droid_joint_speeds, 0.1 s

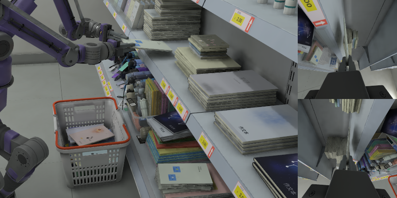R joints -60 51 123 78 20 2, 293 606 528, 15 98 -11, -8 -10 -99, 7. L joints 85 45 149 99 88 5, 214 674 528, 100 -4 -9, 9 10 99, 7. Torso joints 18. Camera 1156 -722 1040, -45 78 -43, 86 51 3

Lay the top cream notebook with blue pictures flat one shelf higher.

[-0.02, 0.49, -0.26, 0.15, -0.03, -0.19, 0.99, -0.09, 0.40, -0.16, 0.11, -0.08, -0.11, 1.00, 0.000]
